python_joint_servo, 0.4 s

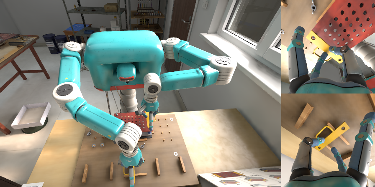R joints 86 13 -75 54 81 -82 -30, 555 -10 63, 7 0 -100, 4 100 0, 29, tips 0 -21 123, 95 0 109, 0 21 123, -92 0 112. L joints 90 44 -79 121 -88 81 3, 351 97 127, -1 -2 -100, -3 -100 2, 10, tips 0 12 121, 77 0 121, 0 -11 121, -75 0 122. Torso joints 378. Base. Camera 767 -1 671, -73 10 -67, 12 99 1
right.servo_j([1.501, 0.228, -1.303, 0.941, 1.410, -1.434, -0.531])
right.gripper.move(0.029)
right.move_thumb(0.000, -0.021, 0.123)
right.move_index(0.095, 0.000, 0.109)
right.move_middle(0.000, 0.021, 0.123)
right.move_ring(-0.092, 0.000, 0.112)
left.servo_j([1.571, 0.776, -1.382, 2.109, -1.541, 1.421, 0.047])
left.gripper.move(0.010)
left.move_thumb(0.000, 0.012, 0.121)
left.move_index(0.077, 0.000, 0.121)
left.move_middle(0.000, -0.011, 0.121)
left.move_ring(-0.075, 0.000, 0.122)
torso.move(0.378)
base.move(0.000, 0.000, 0.000)

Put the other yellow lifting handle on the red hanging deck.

right.servo_j([1.482, 0.210, -1.354, 0.919, 1.422, -1.380, -0.531])
right.move_index(0.097, 0.000, 0.108)
right.move_ring(-0.094, 0.000, 0.110)
left.servo_j([1.543, 0.774, -1.399, 2.107, -1.574, 1.401, 0.046])
left.gripper.move(0.000)
left.move_thumb(0.000, 0.000, 0.114)
left.move_index(0.076, 0.000, 0.122)
left.move_middle(0.000, 0.008, 0.109)
left.move_ring(-0.076, 0.000, 0.122)
